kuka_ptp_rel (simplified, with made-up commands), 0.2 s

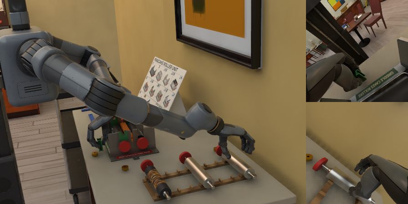R joints 36 69 -65 82 21 -23 71, 672 -411 68, 21 -3 -98, 97 -7 21, 49, tips 17 14 123, 27 80 125, 6 80 124, -16 81 121. L joints 61 31 -87 113 98 -82 -97, 277 -3 40, 0 -1 -100, 99 -12 0, 11, tips 16 -34 123, 25 -61 124, 6 -62 124, -13 -56 121. Torso joints 766. Base. Camera -25 -1446 666, 34 89 -31, 92 -38 -8

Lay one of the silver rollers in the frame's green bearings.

R: GRIP(48.7)
L: PTP_REL {A1 3.04, A2 2.21, A3 2.94, A4 4.12, A5 4.14, A6 -1.43, A7 2.72}
L: GRIP(0.0)
L: SET_thumb({thumb_x 0.6, thumb_y -3.1, thumb_z -1.0})
L: SET_index({index_x 0.0, index_y 1.1, index_z -0.1})
L: SET_middle({middle_x 0.0, middle_y 0.9, middle_z -0.1})
